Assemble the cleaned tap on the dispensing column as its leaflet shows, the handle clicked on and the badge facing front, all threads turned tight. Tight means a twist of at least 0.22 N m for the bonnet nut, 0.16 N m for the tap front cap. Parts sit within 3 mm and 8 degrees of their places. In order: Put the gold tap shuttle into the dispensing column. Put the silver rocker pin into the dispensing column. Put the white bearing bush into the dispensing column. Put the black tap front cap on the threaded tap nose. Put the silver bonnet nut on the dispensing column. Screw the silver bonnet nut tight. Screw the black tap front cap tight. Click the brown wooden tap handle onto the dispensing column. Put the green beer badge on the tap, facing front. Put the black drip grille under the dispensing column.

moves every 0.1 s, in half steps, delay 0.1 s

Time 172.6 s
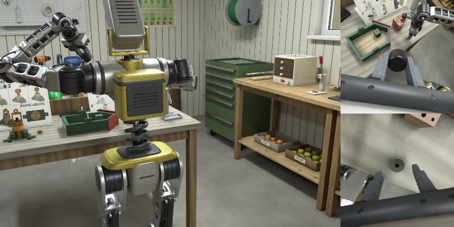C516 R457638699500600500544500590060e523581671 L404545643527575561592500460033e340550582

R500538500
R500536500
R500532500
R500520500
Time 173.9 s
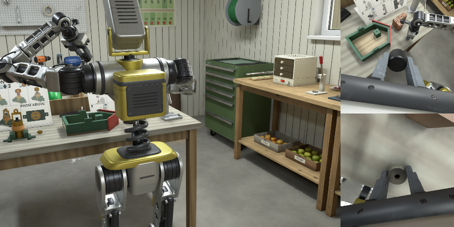C516 R457648699500600500544500590035e522585670 L404545642527575561592500460033e340550582

R500442500
R500432500
R500420500
R500406500
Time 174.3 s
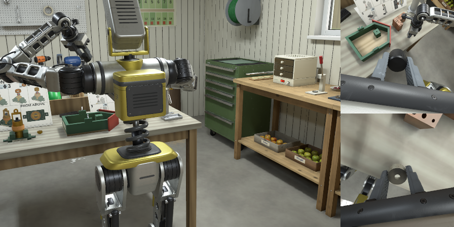C516 R457635699500600500544500590035e523581671 L404545642527575561592500460033e340550582

R501398497
R500396494501500502500
R497398486503498507500
R496400478505496513500
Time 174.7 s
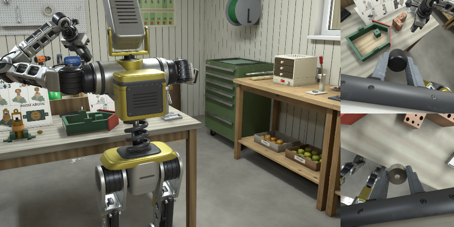C516 R457613698498600501544500590035e524572674 L404545643527575561592500460033e340550582

R494402468507496517500e529450502
R493406460506496521500
R490408452508494525500
R489410449511494528500
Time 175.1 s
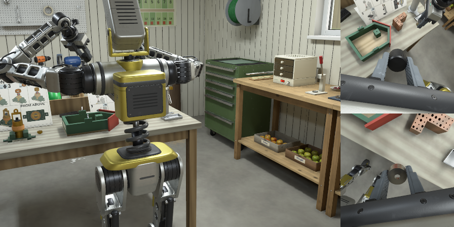C516 R455592691484598506541501591035e529563674 L404545642527575561592500460033e340550582

R490410446512494530500
R490410446510494531500 L500500500
R490410446511494528500
R488410447511494528500
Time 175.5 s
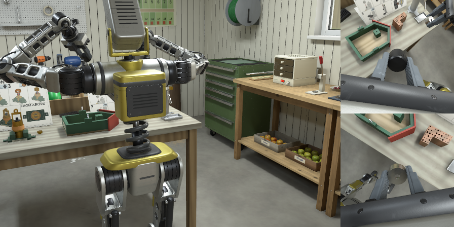C516 R453572679462592514536501593035e536558672 L404545642527575561592500460033e340550582

R488410447511494528500
R490410448512494530500
R492418452508494527500
R494436462506496521500
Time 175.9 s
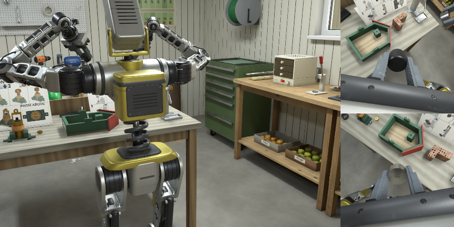C516 R451552667443580520532500595035e537553672 L404545643527575561592500460033e340550583

R495460476505496513500
R498482490
hold
hold
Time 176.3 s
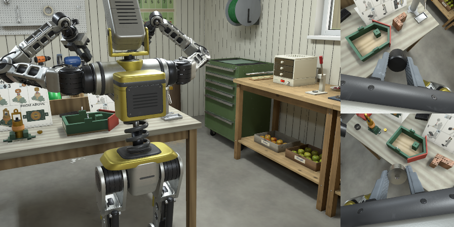C516 R450544663436574520530500595035e537549671 L404545643527575561592500460033e340550583

hold
B499500501
B498500505
B496500511
B494500517
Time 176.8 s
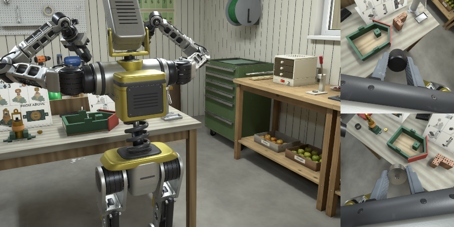C516 R449545662436574519529500596035e537549671 L404545641526575561592500461033e340550581

B492500522
B490500527
B488500533
R497500499 L499500498 B486499538
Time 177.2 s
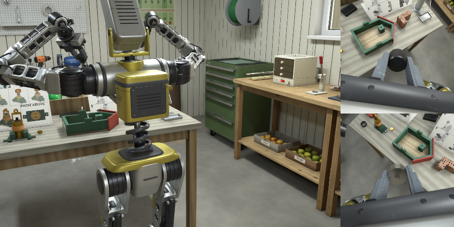C516 R444545658435574515522500598035e531549673 L400545633521575563595500468033e341550570

B485499543
B483499548
B481499552
B479499556
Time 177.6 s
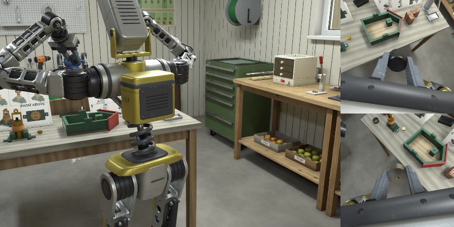C516 R435545648434575506509500600035e520549675 L395545618513575565598500481033e345550548

B478499561
B477499565
L499500498 B475498568
B474498571
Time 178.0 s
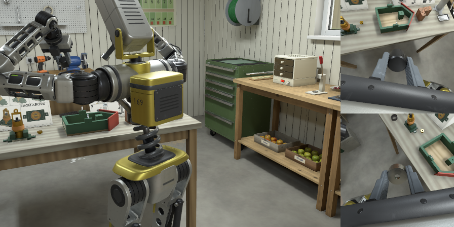C516 R425545632434575493490500599035e504549674 L392545595500575567600500500033e355550518

B473498575
L500500500 B472498577
B471498579
B471498581
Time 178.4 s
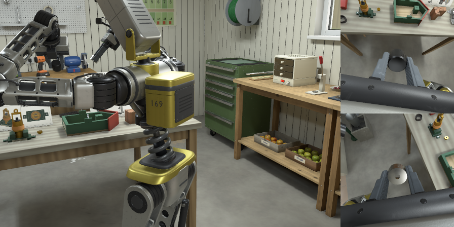C516 R418545610437575478467500594035e485549670 L394545566485575565597500523033e376550484

B470498583
B470498584
B469498585
B469497585
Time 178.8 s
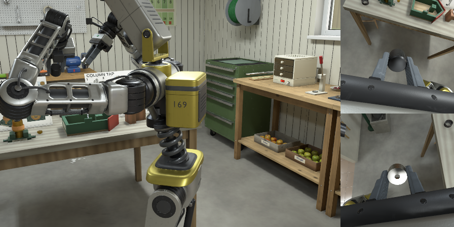C516 R416545586445575463444500583035e466549661 L403545537469575559588500547033e406550453

B469497585
B470497584
R500500500 B470498584
B470498583
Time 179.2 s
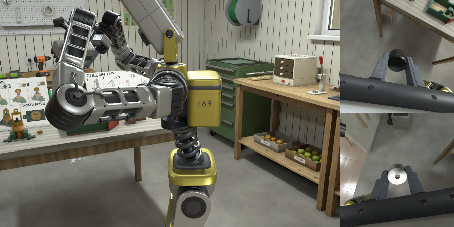C516 R420545561456575450425500566035e449549646 L421545511455575549573500568033e445550430

B470498582
B471498580
B472498577
B473498574
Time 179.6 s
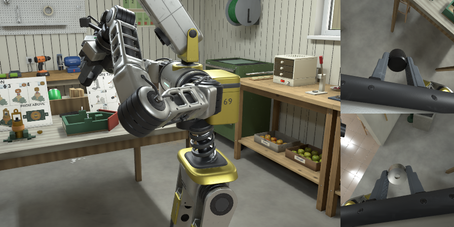C516 R430545538470575441411500545035e437549628 L443545490444575536554500584033e487550418

B474498572
B475499569
B476499565
B478499562
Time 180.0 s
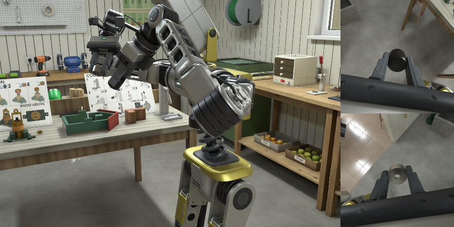C516 R443545522483575435403500525035e430549610 L466545477438575523535500594033e525550417

B479499558
L498500501 B481499553
B482499548
B484499544
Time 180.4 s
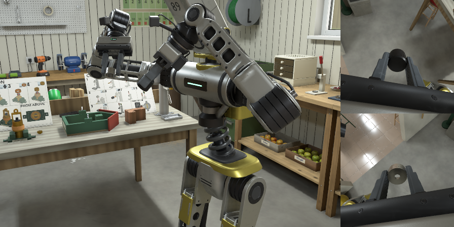C516 R456545511495575434400500508035e428549595 L486545471434575512518500598033e556550421

R499500503 L498500501 B486499539
B488500534
R498500501 L498500501 B490500528
B492500523
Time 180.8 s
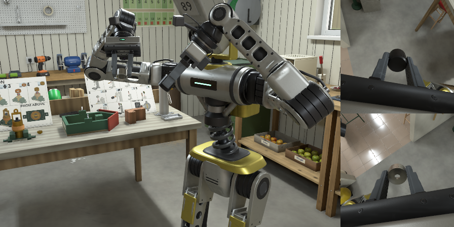C516 R465545505502574433400500497035e427549585 L499545469434575505507500600033e576550428

B494500518
R498500501 L498500501 B495500512
B497500506
hold
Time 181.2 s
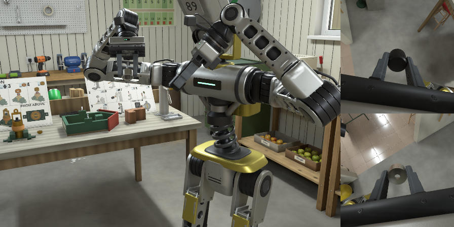C516 R469545503505575434400500492035e428549580 L505545468433575501502500600033e584550432

B497500501
B492500503
B487500506
B483500508
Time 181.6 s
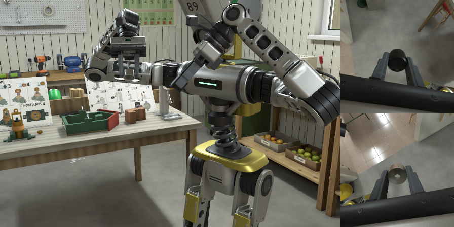C516 R470545504506575434400500491035e429550581 L507545469434575501501500600033e586550433

B479500509
B476499511
B472499513
B468500515
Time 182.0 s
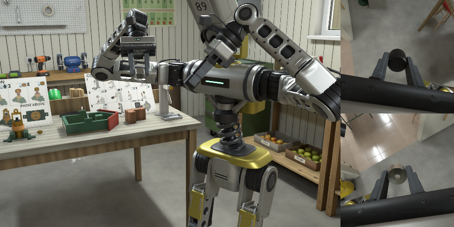C516 R478545508508575434401500488035e434550584 L516545475433575499498500600033e596550441

B464500516
B460499518
B457499519
B453499521
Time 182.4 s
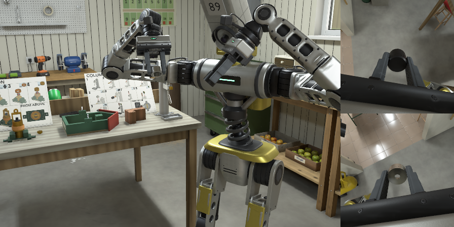C516 R492545517511575434401500483035e443549590 L531545486434575496493500600033e612550455

B450499522
B447499524
B445499525
B442499526
